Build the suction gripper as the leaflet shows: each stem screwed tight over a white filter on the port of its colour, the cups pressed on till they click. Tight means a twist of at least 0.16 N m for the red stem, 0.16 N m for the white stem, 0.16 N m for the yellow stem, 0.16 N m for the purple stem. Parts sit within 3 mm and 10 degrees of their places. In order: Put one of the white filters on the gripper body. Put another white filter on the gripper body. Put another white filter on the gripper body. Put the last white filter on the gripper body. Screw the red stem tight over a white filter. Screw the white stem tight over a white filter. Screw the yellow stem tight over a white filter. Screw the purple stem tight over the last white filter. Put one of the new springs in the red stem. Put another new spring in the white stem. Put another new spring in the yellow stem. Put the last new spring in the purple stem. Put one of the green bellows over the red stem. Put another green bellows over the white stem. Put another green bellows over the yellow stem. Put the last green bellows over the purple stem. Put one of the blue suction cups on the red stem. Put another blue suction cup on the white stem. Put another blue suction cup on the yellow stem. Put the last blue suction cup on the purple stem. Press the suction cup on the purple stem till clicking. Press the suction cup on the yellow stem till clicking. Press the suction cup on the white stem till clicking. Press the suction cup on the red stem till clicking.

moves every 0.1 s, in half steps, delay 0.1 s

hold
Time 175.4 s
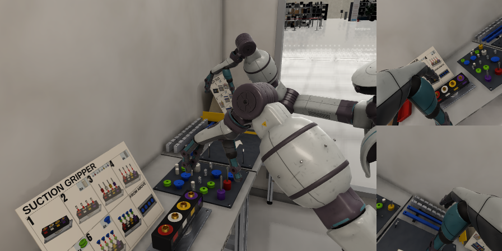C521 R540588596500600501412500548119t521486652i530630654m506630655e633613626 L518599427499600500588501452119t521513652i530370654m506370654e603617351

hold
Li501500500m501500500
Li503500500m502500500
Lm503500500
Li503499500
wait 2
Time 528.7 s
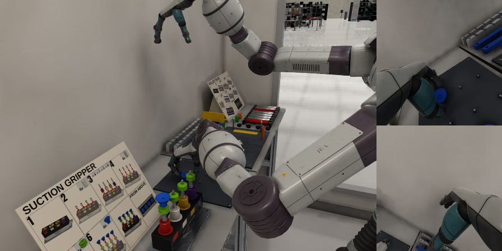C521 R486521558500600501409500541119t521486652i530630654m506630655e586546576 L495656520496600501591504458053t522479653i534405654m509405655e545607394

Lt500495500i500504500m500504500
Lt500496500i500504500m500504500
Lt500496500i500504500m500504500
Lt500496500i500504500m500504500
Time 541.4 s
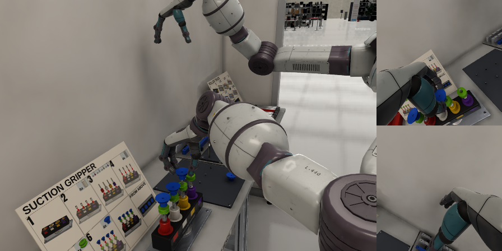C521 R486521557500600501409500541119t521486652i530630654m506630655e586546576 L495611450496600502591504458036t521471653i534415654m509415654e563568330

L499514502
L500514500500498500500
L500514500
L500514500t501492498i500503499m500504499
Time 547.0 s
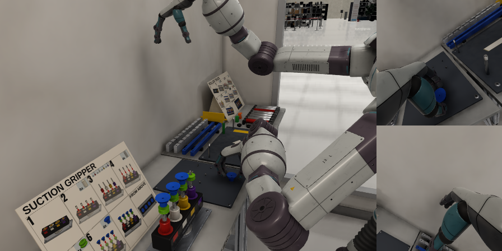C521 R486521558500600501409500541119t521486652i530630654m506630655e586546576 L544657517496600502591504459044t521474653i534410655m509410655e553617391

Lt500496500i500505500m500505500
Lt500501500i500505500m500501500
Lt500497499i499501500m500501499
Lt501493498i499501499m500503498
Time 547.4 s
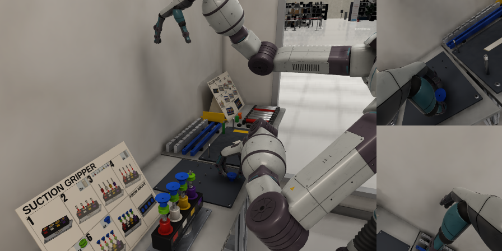C521 R486521558500600501409500541119t521486652i530630654m506630655e586546576 L544657517496600502591504459039t521473654i534414655m509413655e553617391

L500496500t501490498i499501499
L498478499t501494499m500503499
L494456495i500503500
L483436480e478468487
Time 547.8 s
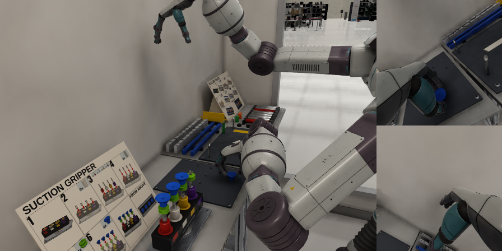C521 R486521558500600501409500541119t521486652i530630654m506630655e586546576 L544654517496600502591504459036t522470653i533413654m509414654e552616391

L471428464t500494499e476456468
L455430442i500503499e480450446
L443438430t500493499i500504499m500504499e487446427
L440444424t500492499e492444420
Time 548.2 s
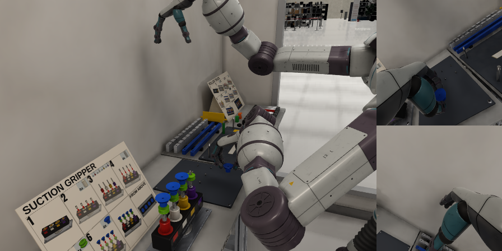C521 R486521558500600501409500540119t521486652i530630654m506630655e586547576 L537640508496600502591504459036t521470653i534414654m509414654e548606380

L437442424e497442420
L440444424m500504499e501442420
L439444425t501492498i499504499m500505499e507442423
L439444425e509442427
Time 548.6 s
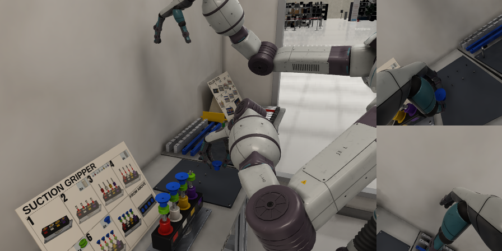C521 R486521557500600501409500540119t521486652i530630654m506630655e586546576 L525629494496600502591504458034t521469653i534414654m509414654e548596368

L439442425e513440428
L440446424e516442430
L437444424e519442434
L443448430e519448443
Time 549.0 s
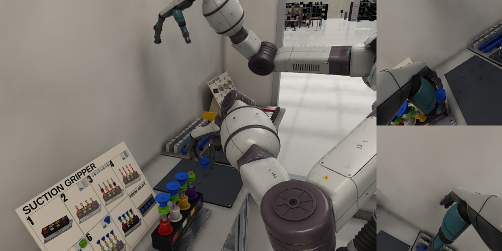C521 R486521558500600501409500540119t521486652i530630654m506630655e586546576 L512617478496600501591504458034t521469653i534414654m509415654e551584352

L452456439e519456452
L466484456
L478506476
L491514491
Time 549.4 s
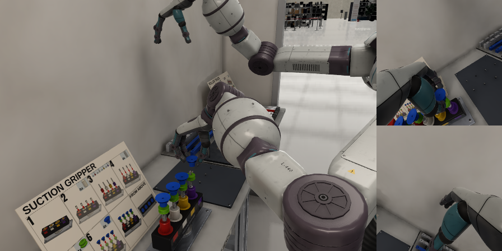C521 R486521557500600501409500540119t521486652i530630654m506630655e586546576 L502609465496600501591504458034t521469653i534414654m509415654e555575341

hold
L500500500
hold
hold
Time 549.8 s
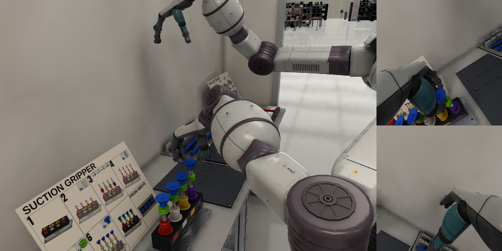C521 R486521558500600501409500541119t521486652i530630654m506630655e586546576 L501611464496600501591504459036t521470653i534414654m509415654e555575341

hold
L498506499
L498514499
L498518499
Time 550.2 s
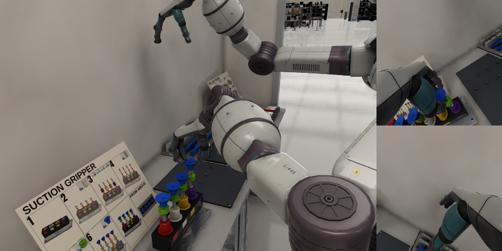C521 R486521558500600501409500541119t521486652i530630654m506630655e586546576 L501611464496600501591504459036t521471653i534414654m509414654e555575341

L500516500
L500514500
L500514500t501493499i500503500m500504499
Lt500498500i500501500m500501500
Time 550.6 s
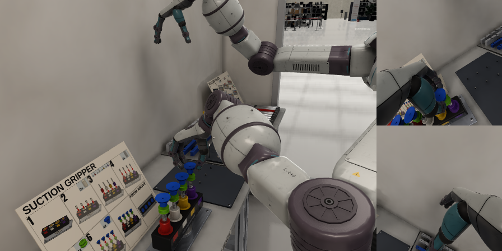C521 R486521558500600501409500541119t521486652i530630654m506630655e586546576 L501615464496600501591504459036t521471653i534414654m509414654e556577340

Lt500501500i499500500m500499500
Li500499500
Lm500499500
Lt500501500i500499500m500499500
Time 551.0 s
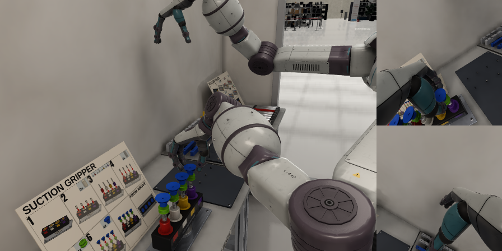C521 R486521558500600501409500541119t521486652i530630654m506630655e586546576 L501616464496600501591504459039t521473653i534413655m509413654e556577341

Lt500503500i500497500m500497500
Lt500506500i500494500m500492500
Lm500494500
Lt500503500
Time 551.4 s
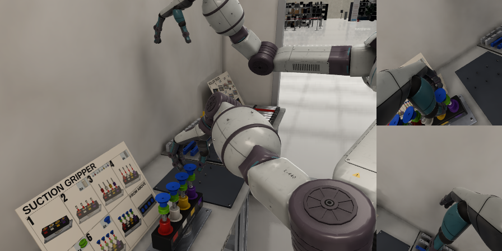C521 R486521558500600501409500541119t521486652i530630654m506630655e586546576 L501616464496600501591504459045t521475653i534410655m509410655e556577340

hold
hold
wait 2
L500484500
L502468501t500498500i500502500m500502500
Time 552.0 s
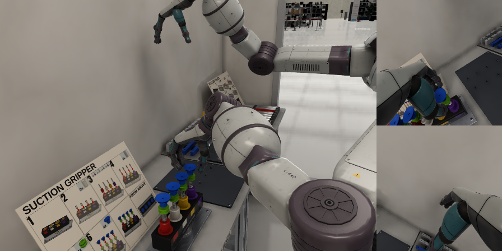C521 R486521558500600501409500541119t521486652i530630654m506630655e586546576 L501615464496600501591504459052t521478653i534406655m509406655e556577340

L502460501t500494500i500505500m500505500
L500466500m500505500
L500480500i500505500m500505500
Lt500497500i500505500m500505500
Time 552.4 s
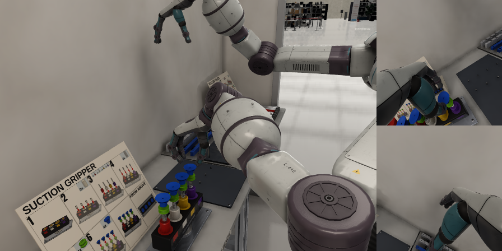C521 R486521558500600501409500541119t521486652i530630654m506630655e586546576 L501608464496600501591504459041t521473653i534411655m509411655e555575341

Lt500497500i500505500m500505500
Lt500497500i500505500m500505500
Lt500497500i500505500m500505500
Lt500496500i500505500m500505500
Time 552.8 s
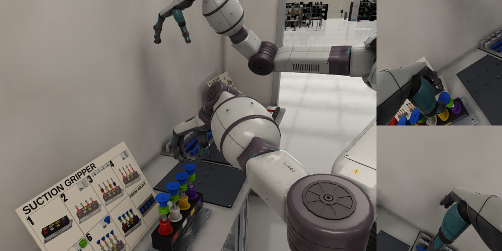C521 R486521558500600501409500541119t521486652i530630654m506630655e586546576 L501608464496600501591504459033t521470653i534417655m509417655e555575341

Lt500496500i500505500m500505500
Lt500496500i500505500m500505500
L500498500t500496500i500505500m500505500
Lt500496500i500505500m500505500
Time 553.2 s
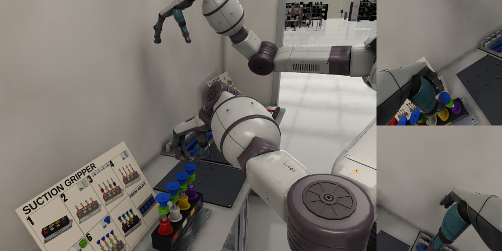C521 R486521558500600501409500541119t521486652i530630654m506630655e586546576 L501608464496600501591504459022t521466653i534423655m509423655e555575341

Lt500496500i500505500m500505500
Lt500496500i500504500m500504500
L500502500t500496500m500503500
Lt500496500
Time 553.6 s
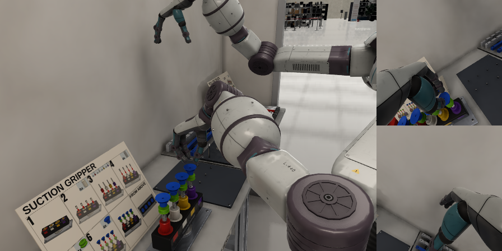C521 R486521558500600501409500541119t521486652i530630654m506630655e586546576 L501607464496600501591504459012t522461653i534429655m509429655e555575341

Lt500495500
Lt500495500
Lt500498499i499502499m500501499
Lt500493498i499505499m500504498
